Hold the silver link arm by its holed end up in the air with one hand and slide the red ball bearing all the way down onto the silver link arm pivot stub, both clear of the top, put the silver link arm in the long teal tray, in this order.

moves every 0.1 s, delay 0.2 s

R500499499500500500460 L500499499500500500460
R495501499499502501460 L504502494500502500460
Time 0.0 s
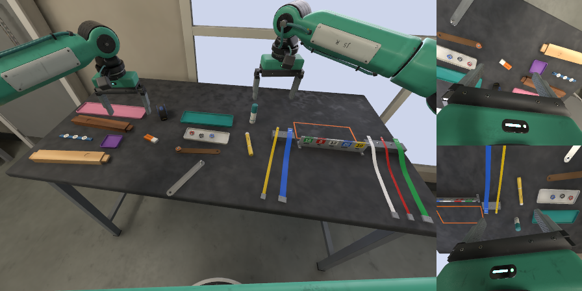C547 R549584384500600501400500496110e618542321 L432593373500600500400500496110e372549303

R488505501498505502460 L511507487500504500460
R477511502496510502460 L518513479500508500460
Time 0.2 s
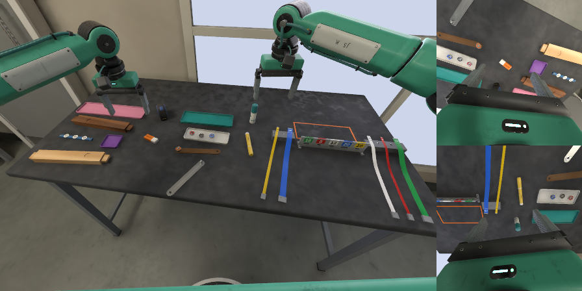C547 R548584384499600500400499497082e617542322 L432593373500600499400500497080e372550302

R469515504495513503462 L524518472500511500500
R463518504494516504500 L529523467500512500500
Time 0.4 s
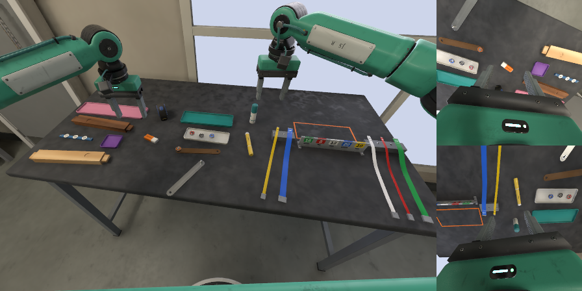C547 R546586385498600498400498501055e616542323 L434595370500600500400500500060e372550302

R461517505494516505500 L530523465500512500500
R460518505494516505500 L531523464500513500500e504509504
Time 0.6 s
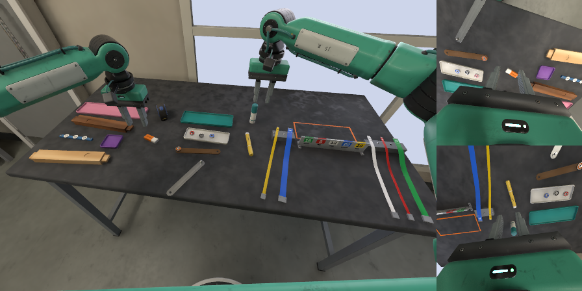C547 R539589386495600494401496512028e611544325 L440599364500600500400500509040e372552302

R460518505494517505500 L532523464500514500500e505508506
R461518505494517505500 L532524464500514499500
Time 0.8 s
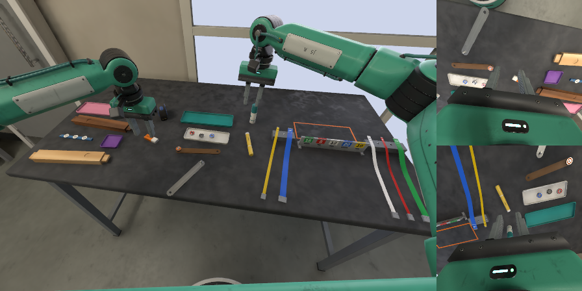C547 R528594387490599489404493527028e602548330 L448605355500600500402500520040e372555302

R461518505494517505500 L532524464499514499500
R461518506494516505500 L530524465500514500500
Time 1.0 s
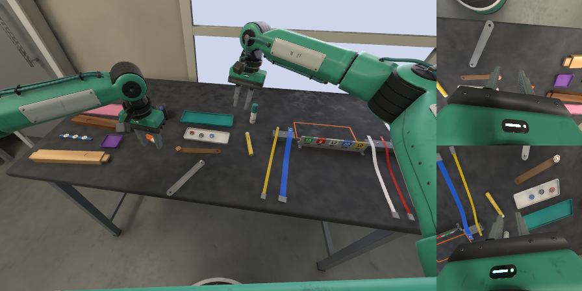C547 R522597388486598487407492536028e599549331 L453609350500600500404500527040e373556303

R461517506494516505500 L528525468500515500500
R460518505494517505500 L524528473500515500500
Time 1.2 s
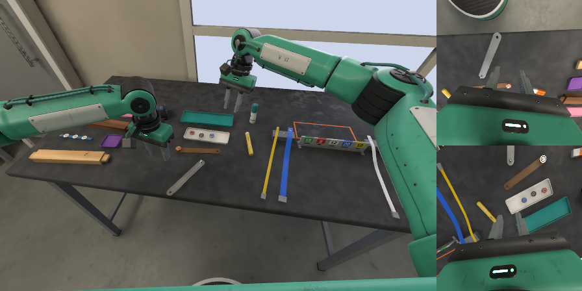C547 R513601390481597484412491547028e592552333 L460614343500600500407500537040e374558305

R460518505495517505500 L517531480500514500500
R460518506495517505500 L510527488500511500500
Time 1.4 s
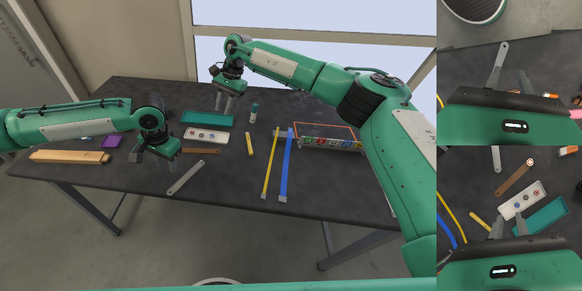C547 R505604391476595482419490558028e586555335 L465620336500600500412500547040e377561307

R461517506494516505500 L504521494500508500500e504508502
R463517506494516505500 L502513498500506500500
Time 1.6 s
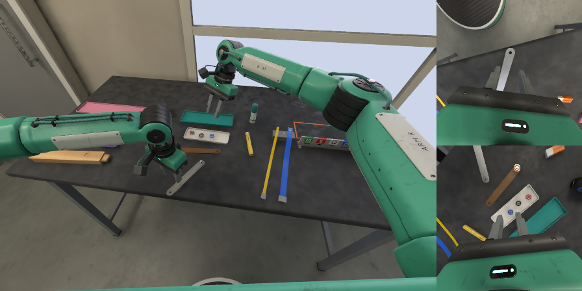C547 R497609392470594481427490568028e579559335 L468627333500600500417500555040e379565308

R467516505494517505500 L501505500
R471516504494517505500
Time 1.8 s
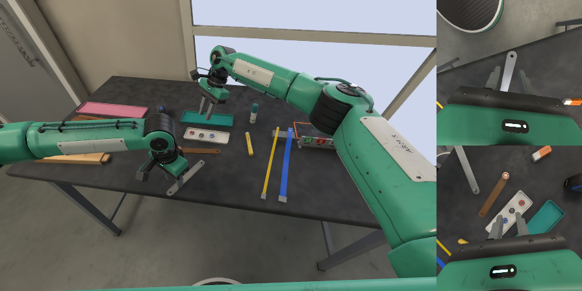C547 R488613394465591480436492576028e573562336 L469631332500600500420500560040e380567309

R474518504495515504500
R480521503495514504500
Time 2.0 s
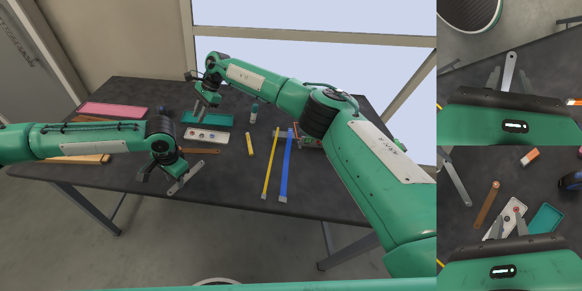C547 R482616395459589480446494584028e567565336 L469632332500600500421500561040e381567309

R488523501495514504500 L500499499
R495520500496512504500
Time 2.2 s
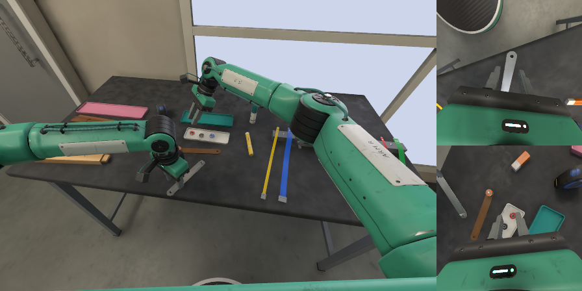C547 R476620396455587481455496589028e562568335 L469632332500600500421500561040e380567309

R499514500497509503500
R501508499499505502500
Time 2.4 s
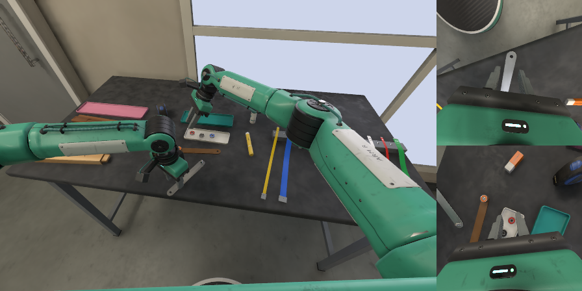C547 R474626397451585482464499593028e561571335 L469632332500600500421500561040e381567309

R501503499500502501500
hold
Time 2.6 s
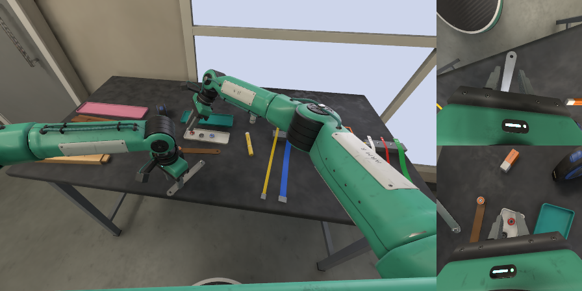C547 R474629397448584484470500595028e562575334 L469632332500600500421500561040e380567309

R500498498500500500500
R501498498
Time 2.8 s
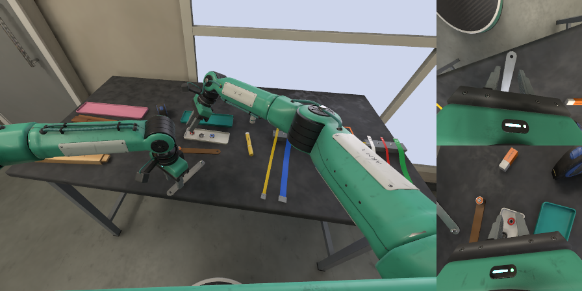C547 R474629397448584484470500596028e562575334 L469632332500600500421500561040e380567309

hold
hold
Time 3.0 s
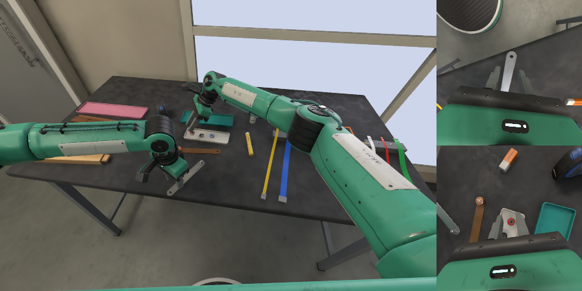C547 R474629397448584484470500596028e562575334 L469632332500600500421500561040e380567309

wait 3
R502498497 L502498498
hold
hold
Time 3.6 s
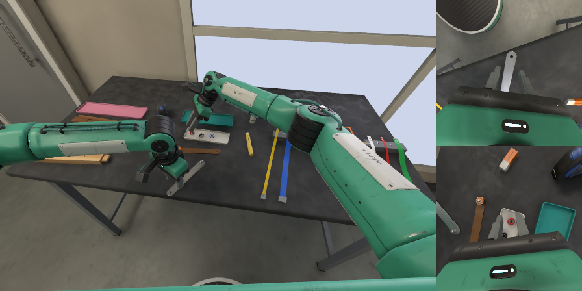C547 R474629397448584484470500596028e562575334 L469632332500600500421500561040e380567309

hold
hold
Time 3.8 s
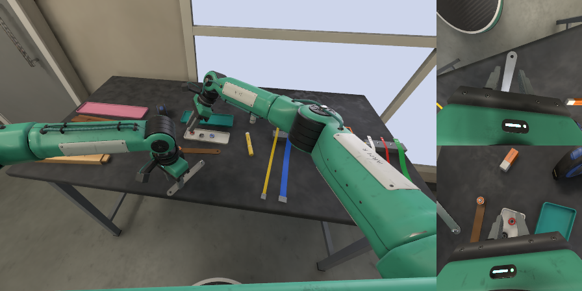C547 R474629396448584484470500595028e563575334 L469632332500600500421500561040e380567309

R502508500 L500506499
R503516500 L500512500
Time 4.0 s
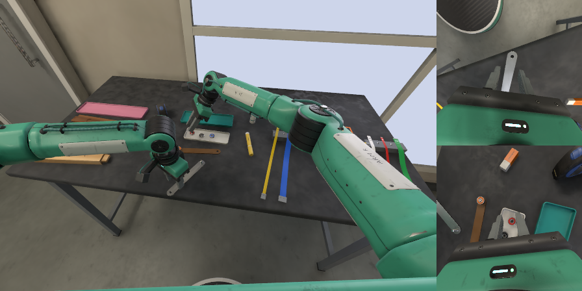C547 R474629397448584484470500596028e563575334 L469632332500600500421500561040e380567309

R502519500 L500515500
R501514499 L501514500500500499500
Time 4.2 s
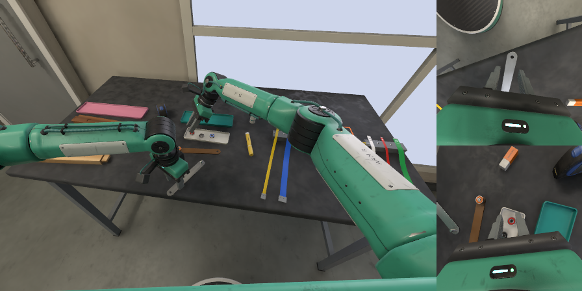C547 R474631397448584484471500596028e563575334 L469633332500600500421500561040e380568309

R501508498 L501512499
L501509499500500500500
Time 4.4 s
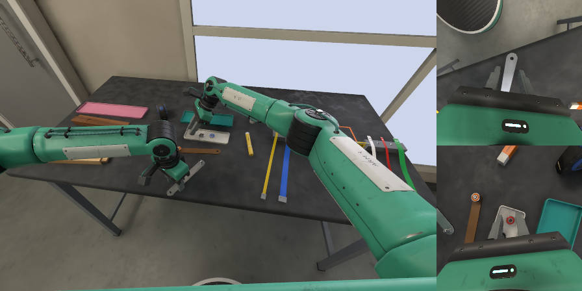C547 R474635397448584484470500596028e562577334 L469637332500600500421500561040e381570309

R502499499 L501505498
hold
